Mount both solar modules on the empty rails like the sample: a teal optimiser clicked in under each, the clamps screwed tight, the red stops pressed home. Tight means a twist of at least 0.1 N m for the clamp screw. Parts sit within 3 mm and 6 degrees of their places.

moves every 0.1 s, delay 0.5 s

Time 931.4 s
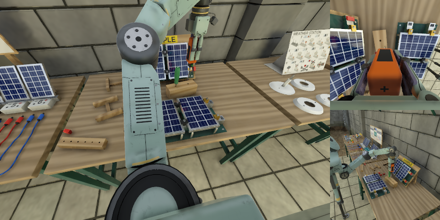C548 R531555387500600501520501402041e482528322 E489549

R490520478499508500500
R497515491499505500500
R499507496
R499502498
hold
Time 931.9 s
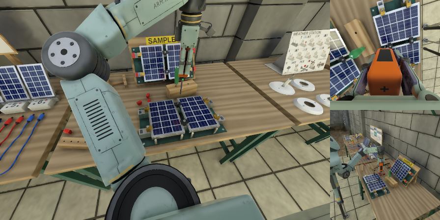C548 R517558358500600501490501400041e450529310 E489549

hold
hold
hold
R499500500
R498502500499500500500
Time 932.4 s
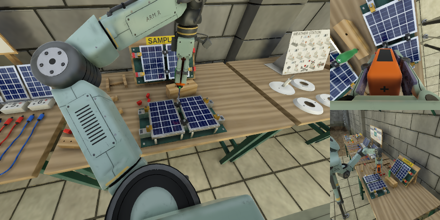C548 R515563354500600500484500401041e444533308 E489549

R498503500
R499504500
R500504500
R500504500
R500504500
R500504500500500500500
R500506500
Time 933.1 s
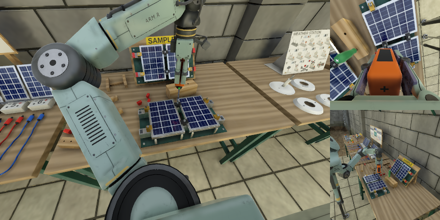C548 R515564354500600499484499401041e443533308 E489549

R500509500
R500511500
R500512501
hold
R500512501
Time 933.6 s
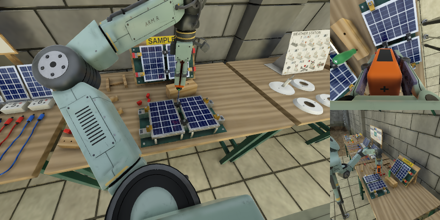C548 R515566354500600500484500401041e443535308 E489549

hold
R500512501
hold
R500512501
hold
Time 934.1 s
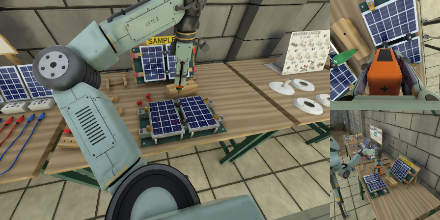C548 R515566354500600500484500401041e442535309 E489549

R500512501
hold
hold
R500512501
hold
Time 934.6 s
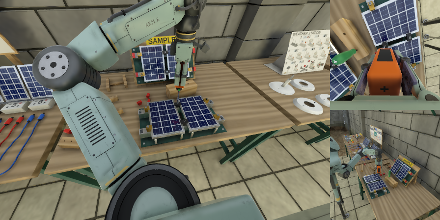C548 R515566354500600501484501401041e442535309 E489549

hold
hold
hold
hold
R500512501
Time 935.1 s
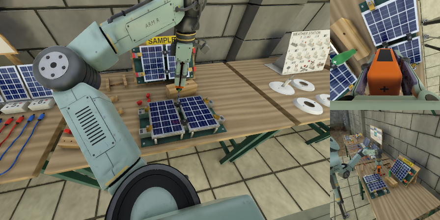C548 R515567354500600501484501401041e442535309 E489549

hold
hold
hold
hold
hold
